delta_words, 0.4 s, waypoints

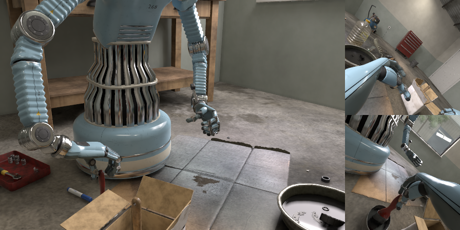R -221 463 811, 6 100 4, 80 -7 60, 32, tips 17 66 127, 25 114 127, 6 114 127, -11 115 122, -27 118 106. L 98 369 1035, -73 17 -66, -67 0 74, 60, tips 16 -51 128, 25 -127 127, 6 -127 127, -11 -128 122, -28 -131 106. Camera 682, 0 31 95, 100 -1 0

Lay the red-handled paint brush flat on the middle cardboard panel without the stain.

R down 11 tipaway 0 close 14t500508500i500492500m500492500r500492500l500492500 L tipaway 0t500499500i500501500m500500500r500500500l500499500
